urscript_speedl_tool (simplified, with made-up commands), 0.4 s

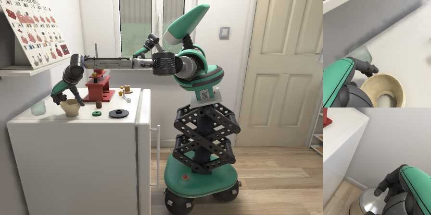R -157 259 1517, 0 99 -15, -100 -1 -4, 17, tips 15 24 124, 15 70 125, 7 43 74, -10 41 66, -21 39 60. L -390 309 882, 6 95 30, 98 0 -22, 96, tips 15 9 124, 24 -103 125, 7 -103 125, -10 -40 66, -21 -39 60. Base. Camera 1219, 1 35 94, 100 -2 0

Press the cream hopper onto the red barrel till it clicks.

right: speedl(in_tool([0.000, 0.000, 0.000, 0.00, 0.00, 0.00]), a=5)
right: rq_move(210)
right: set_thumb([0.000, 0.000, 0.000])
right: set_index([0.000, 0.000, 0.000])
right: set_middle([0.000, 0.000, 0.000])
right: set_ring([0.000, 0.000, 0.000])
right: set_little([0.000, 0.000, 0.000])
left: speedl(in_tool([0.000, 0.000, 0.000, 0.00, 0.00, 0.00]), a=5)
left: rq_move(23)
left: set_thumb([0.000, -0.016, -0.001])
left: set_index([0.000, 0.007, 0.000])
left: set_middle([0.000, 0.012, -0.001])
left: set_ring([0.000, 0.000, 0.000])
left: set_little([0.000, 0.000, 0.000])
set_base([0.000, 0.000, 0.000])
